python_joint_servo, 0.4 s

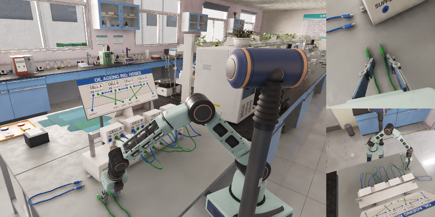R joints -72 38 -4 92 -28 41 78, 326 527 26, 39 7 -92, 19 -98 0, 42. Torso joints 272. Base. Camera -441 663 727, 83 -43 -34, -45 -89 2
arm.servo_j([-1.264, 0.663, -0.061, 1.601, -0.487, 0.720, 1.368])
arm.gripper.move(0.042)
torso.move(0.272)
base.move(0.000, 0.000, 0.000)

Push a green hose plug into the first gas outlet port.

arm.servo_j([-1.223, 0.652, -0.063, 1.621, -0.486, 0.694, 1.332])
arm.gripper.move(0.030)
